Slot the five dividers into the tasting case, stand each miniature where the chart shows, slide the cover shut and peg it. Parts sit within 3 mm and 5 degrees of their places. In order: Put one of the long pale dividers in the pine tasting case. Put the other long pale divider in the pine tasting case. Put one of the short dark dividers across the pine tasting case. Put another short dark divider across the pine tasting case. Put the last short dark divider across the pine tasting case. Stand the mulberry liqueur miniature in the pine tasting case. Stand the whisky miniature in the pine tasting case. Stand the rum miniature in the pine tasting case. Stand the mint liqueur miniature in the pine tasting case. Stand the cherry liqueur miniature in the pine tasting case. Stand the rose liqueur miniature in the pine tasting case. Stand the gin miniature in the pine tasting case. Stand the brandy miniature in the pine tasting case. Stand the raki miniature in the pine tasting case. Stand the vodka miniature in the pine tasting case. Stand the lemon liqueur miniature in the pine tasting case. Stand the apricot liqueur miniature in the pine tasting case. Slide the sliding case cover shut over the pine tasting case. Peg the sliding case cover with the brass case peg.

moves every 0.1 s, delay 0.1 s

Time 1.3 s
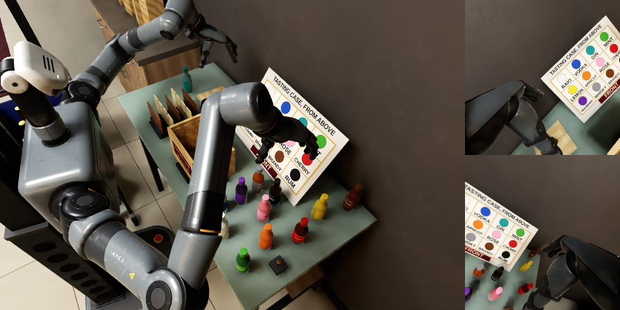C550 R529635367500600499594500533096t517487622i529606624m506607625r482607621e473636289 L486647481500600499405499467096t517513622i529394623m506393625r482393621e395649507

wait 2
Lr501511501
Lr504542495
Lr505562468
Lr503550450
Lr501522458
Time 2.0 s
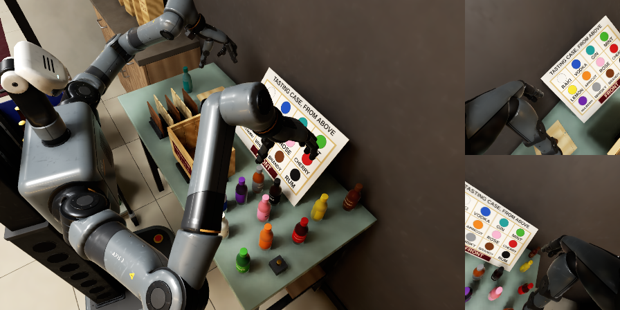C550 R529635367500600499594500533096t517487622i529606624m506607625r482607621e473636289 L486647481499600499405499467096t517513622i529394623m506393625r487457591e395649507

Lr500504480
Lr500501493
Lr500500495
hold
Rr501490501 Lr500499498
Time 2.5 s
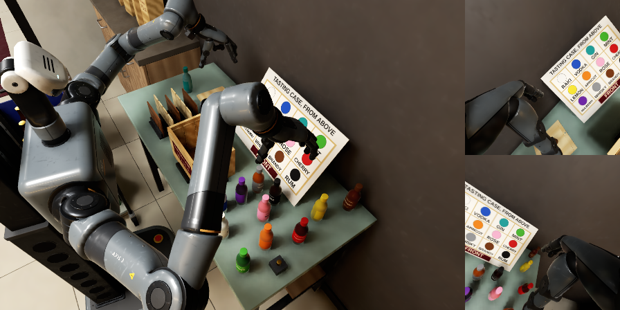C550 R529635367500600499594500533096t517487622i529606624m506607625r482607621e473636289 L486647481500600499405499467096t517513622i529394623m506393625r487460567e395649507

Rr504458495
Rr505437468
Rr503450449
Rr501478455
hold
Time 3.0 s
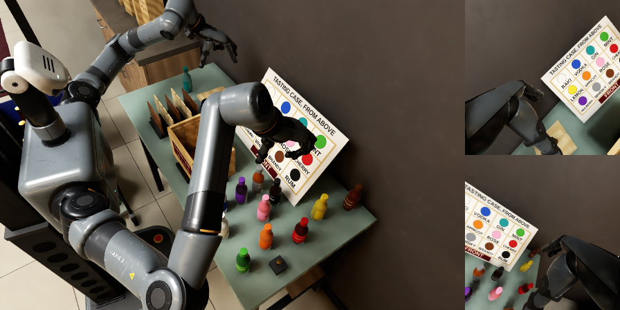C550 R529635367500600499594500533096t517487622i529606624m506607625r487540574e473636289 L486647480500600499405499467096t517513622i529394623m506393625r487460567e395649507

Rr500500492
hold
R500498500 L500498500
R500492500e500492500 L500492500e500492500
R500484500e500484500 L500484500e500484500
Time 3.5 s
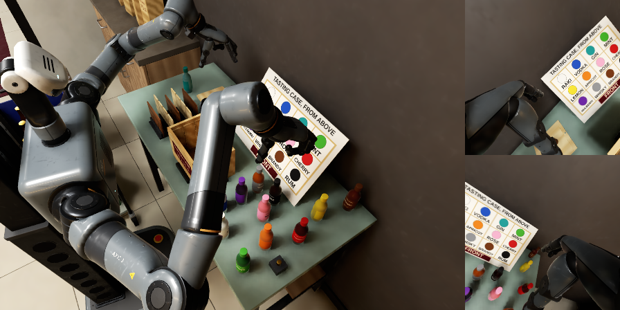C550 R529634367500600499594500533096t517487622i529606624m506607625r487540567e474635289 L486645481499600499405499467096t517513622i529394623m506393625r487460567e396648507

R499477500e500479500 L499477500e501479500
R499473500e501478502 L499474500e502477500
R500476500e501479502 L500476500e501478500
R500482500e500482500 L500482500e500481500
R500484500e500482499 L500483500e500483500
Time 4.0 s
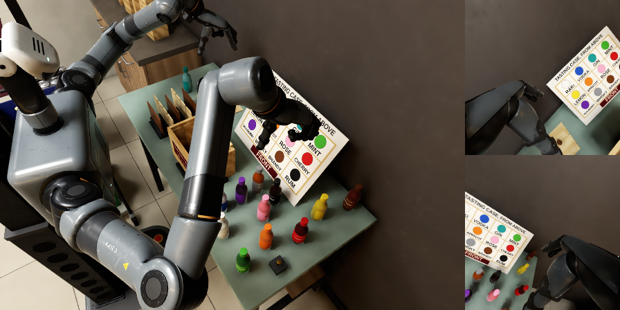C550 R529621367500600499594500533096t517487622i529606624m506607625r487540567e474624290 L486633481499600499405499467096t517513622i529394623m506393625r487460567e396636506

R500480500e500480500 L500480500e500480500
R500480500e500480500 L500480500e500480500
R500480500e500480500 L500481500e500481500
R500481500e499480499 L500482500e499481500
R500486500e499483498 L500486500e498483500
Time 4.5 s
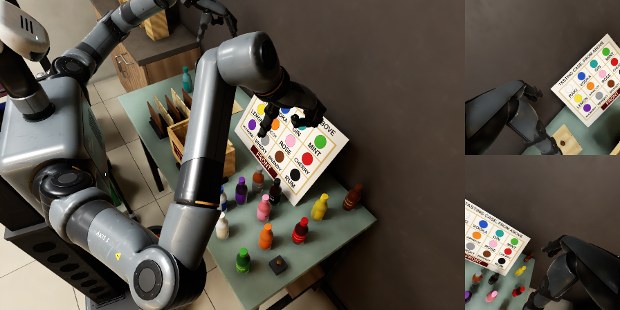C550 R529611367500600499594500533096t517487622i529606624m506607625r487540567e474613290 L486622481499600499405499467096t517513622i529394623m506393625r487460567e396626507

R500493500e499490497 L500492500e497489500
hold
hold
L500500500
hold
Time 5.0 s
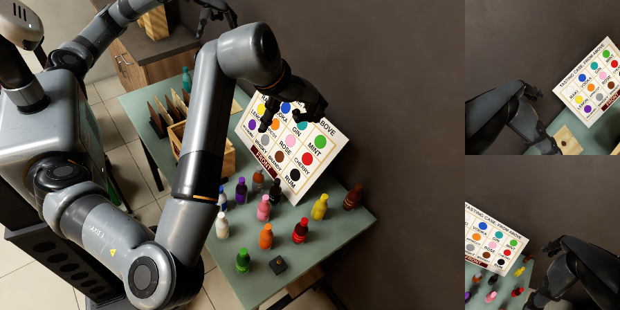C550 R529609367500600499594500533096t517487622i529606623m506607625r487540567e473610289 L486621481499600499405499467096t517513622i529394623m506393625r487460567e395623507

hold
B494500505
B482500514
B468499526
L492497499 B455499536
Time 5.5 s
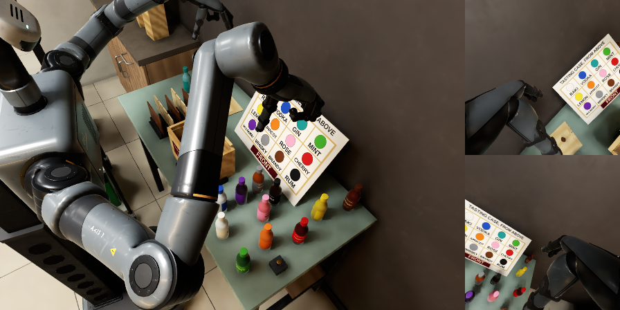C550 R524610370499600499593501536096t517487622i529606623m506607625r487540567e470610291 L477621482499600499407498464096t517513622i529394623m506393625r487460567e384623505

B447498542
R494497499 L494497499 B442498545
B442497545
R502501500 B447498541
B456498533
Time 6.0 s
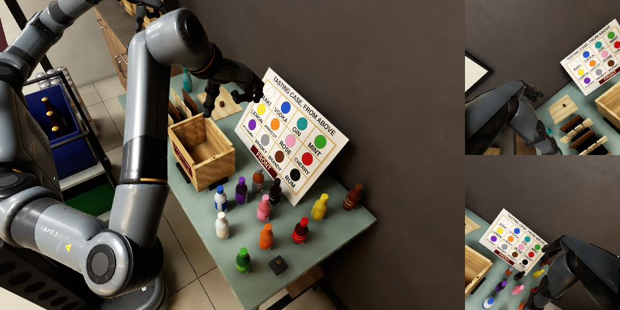C550 R493609382500600499586500551096t517487622i529606623m506607625r487540567e456610295 L428620485500600499414500449096t517513622i529394623m506393625r487460567e334623492

R503501500 B467499523
B481500512
R505502500 L505502501
hold
hold
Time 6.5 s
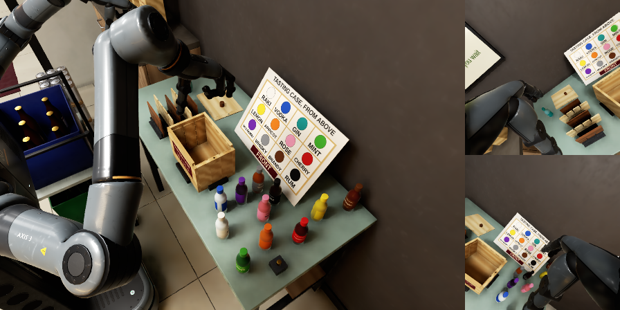C550 R484609384500600499583500555096t517487622i529606623m506607625r487540567e450610295 L415620483500600499417499445096t517513622i529394623m506393625r487460567e320623486

hold
hold
R497498499 L500509499t500498501i500502501m500502500 B500500500
L506523499t500493502i499507501m500508500
L511536500500501500500t500489502i499511501m500512500
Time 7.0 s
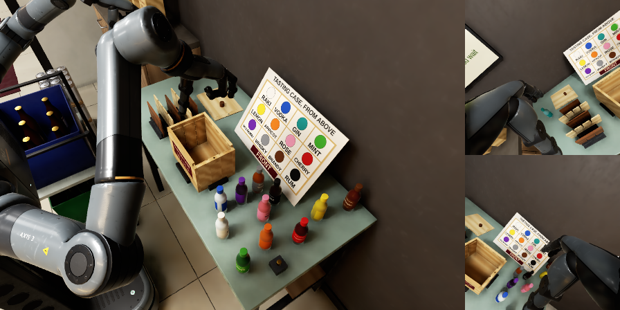C550 R485609384500600499583500555096t517487622i529606623m506607625r487540567e450610295 L417627483500600499416499445093t517509623i528400625m506398625r487460567e320625486

L512543500500502500500t500490501i499512500m500512500
L511547500500502500500t500488500i499511500m500512500
L511548499500502500500t500490500i499512500m500512500
L511549498501502500500t500490500i499512500m500512500
L511549499501502500500t500489500i499511500m500512500
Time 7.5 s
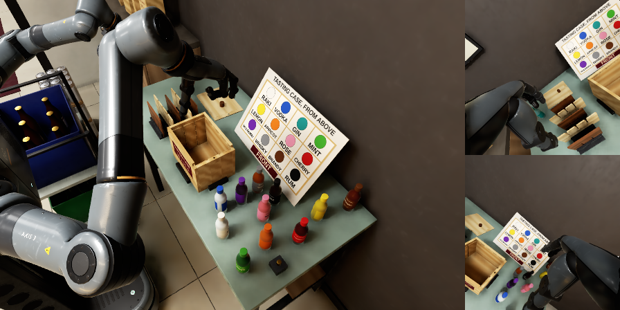C550 R485609384500600499583500555096t517487622i529606623m506607625r487540567e450610295 L423651483499600499415499448059t517493624i527417625m506416625r487460567e318635485

L510549500500502500500t500490500i499512500m500512500
L508550500500503500500t500491500i499512500m500512500
L506550499t500491500i499512500m500512500
L505550499500502499500t500490500i499506500m500511500
L503547499500502499500t500489500i499506500m500505500e496515495
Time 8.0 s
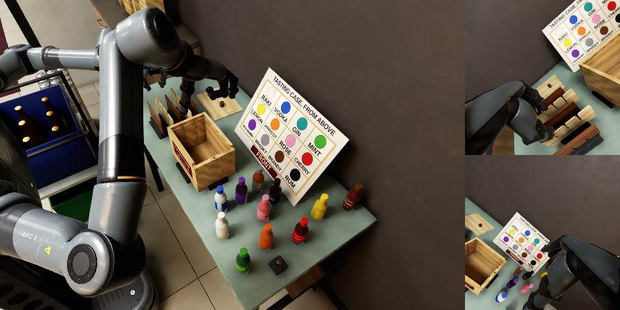C550 R485609384500600499583500555096t517487622i529606623m506607625r487540567e450610295 L427678483499600499413499451026t517478624i525435625m506435625r487460567e317647483

L502543500501502500500t500498499i500503499m500502499
L501533500t501490497i499508498m500506498r500500498
L500523499t500496500i500501500m500501500r500501500
L499511500r500500501
L500503500t499501501m500498501r500500501
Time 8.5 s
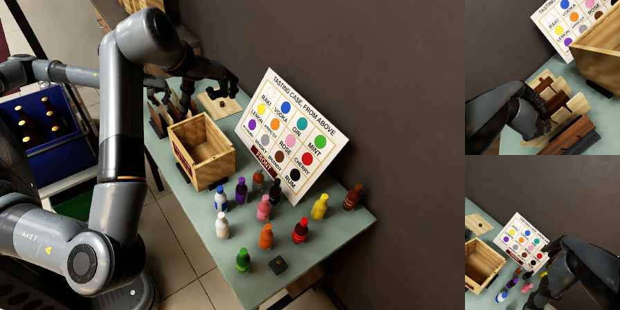C550 R485609384500600499583500555096t517487622i529606623m506607625r487540567e450610295 L428694483499600500412499453013t517469624i525439625m506439624r487460567e316652481

Lt500493498i500504499m500504499r500499499
Lt500499500i500499500m500500501r500499500
L500500500i500499500m500499500r500500501
L501506500r500500501
L502511500499499500500t500499500i500502500m500503500
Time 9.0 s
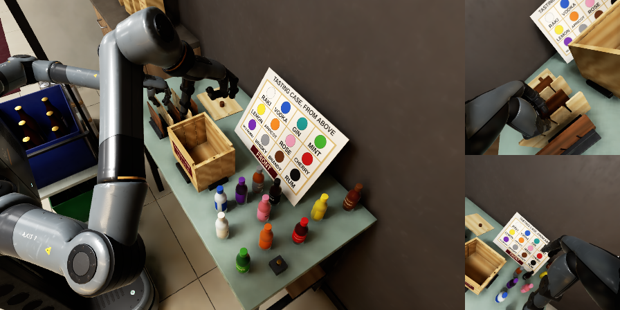C550 R485609384500600499583500555096t517487622i529606623m506607625r487540567e450610295 L428695482500600500412500453012t517468624i525439624m506439624r487459567e316653481

L502513500t500495500i500504500m500505500
L500511500i500504500
L499506500t500495500i500504500m500505500
L500502500t500496500i500505500m500505500
Li500505500m500505500
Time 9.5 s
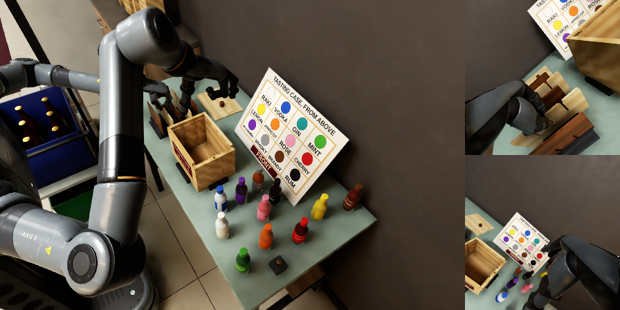C550 R485609384500600499583500555096t517487622i529606623m506607625r487540567e450610295 L429699482500600499412499452001t517463624i524444625m506445625r487459567e317655480

Lt500499500i500501500m500501500
Lt501487496i500504498m500505497r500500498
Lt503476490i499509496m500509494r500500497
Lt504470486i499514494m500514492r500500497
Lr500500497
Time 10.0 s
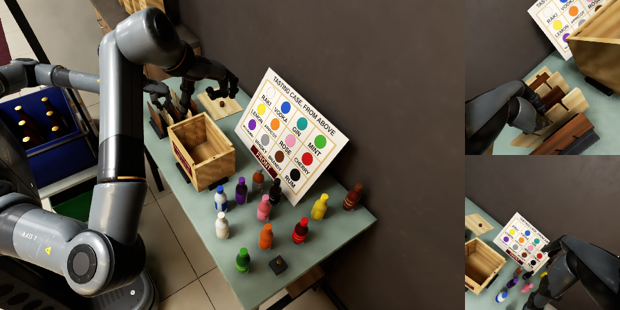C550 R485609384500600499583500555096t517487622i529606623m506607625r487540567e450610295 L429699482500600499412499452000t517460623i524445625m506446624r487459564e317655480

L499498500i499515493m500515492r500500497
L500489500r500500497
L500477500r500500497
L500463500
L501454499i499514494m500514492r500499497
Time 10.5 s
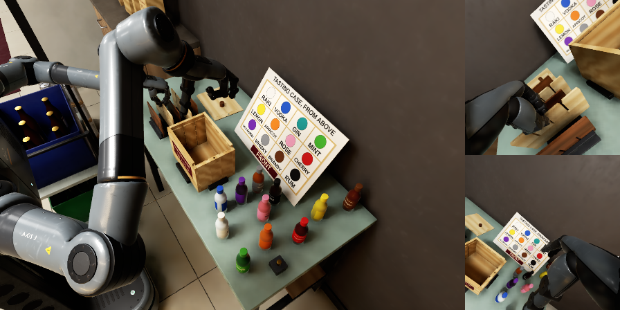C550 R485609384500600499583500555096t517487622i529606623m506607625r487540567e450610295 L429690483500600499412499452000t517460623i524446624m506447624r487459560e317652481

L503450497
L506450494500499500500e513481507
L513453488r500499498
L519458482
L525466475
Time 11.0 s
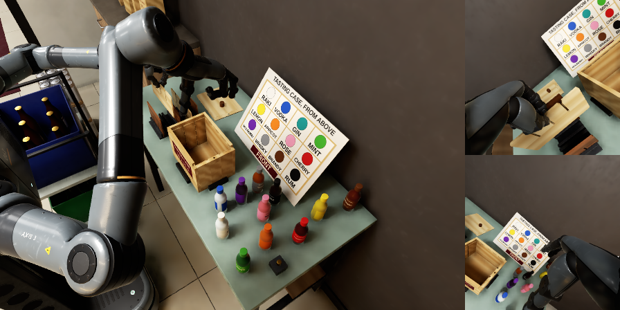C550 R485609384500600499583500555096t517487622i529606623m506607625r487540567e450610295 L434665477500600499413499452000t517460623i524446624m506447624r486458556e327643484

L530474469
L533483466
L535490465
L536496464
L535500464e541495484
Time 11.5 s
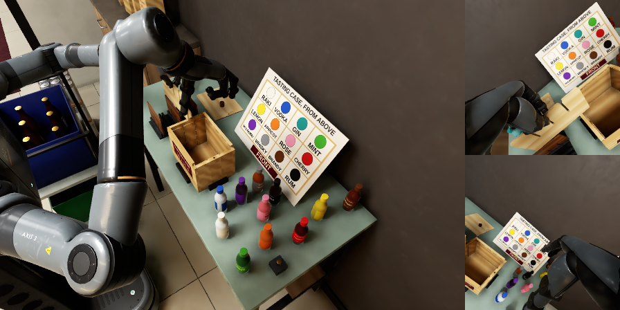C550 R485609384500600499583500555096t517487622i529606623m506607625r487540567e450610295 L452656459499600499412499452000t517460623i524446624m506447624r486457556e351641479

L535502463e539494482
L535502463e538495479
L535504464e536495477
L534505465
L531507469
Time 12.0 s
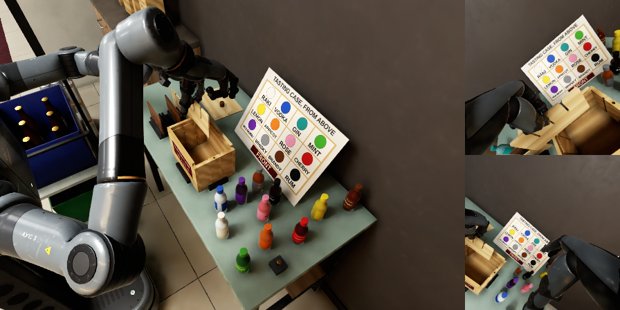C550 R485609384500600499583500555096t517487622i529606623m506607625r487540567e450610295 L471658438498600499413498452000t517460623i524445624m506447624r486457556e372638466

L525509475
L515512485
L505513495
L500509500
hold
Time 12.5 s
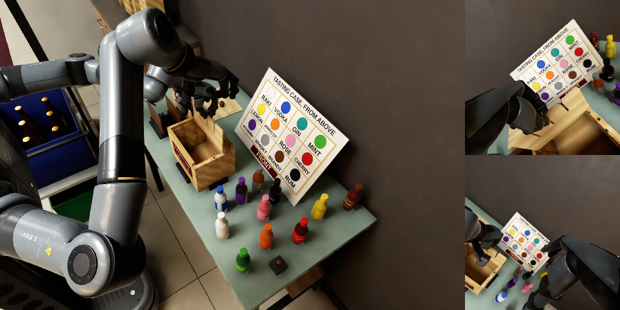C550 R485609384500600499583500555096t517487622i529606623m506607625r487540567e450610295 L478664431499600499412499452000t517460623i524445624m506447624r486457556e378639460

hold
hold
L497501500501500499500
L494503501502501499500
L494503501502502499500
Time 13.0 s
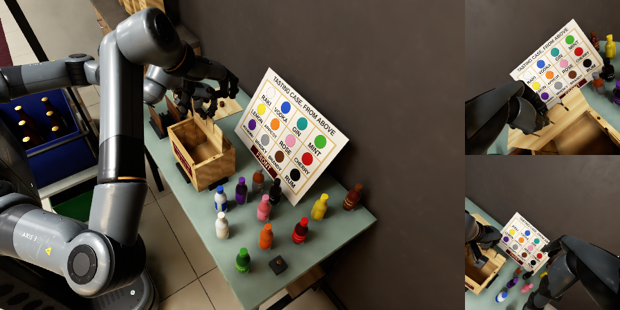C550 R485609384500600499583500555096t517487622i529606623m506607625r487540567e450610295 L477665431500600500412500452000t517460623i524445624m506447624r486457556e376640461

L495502501501502498500
L497501500
L499501500
hold
hold
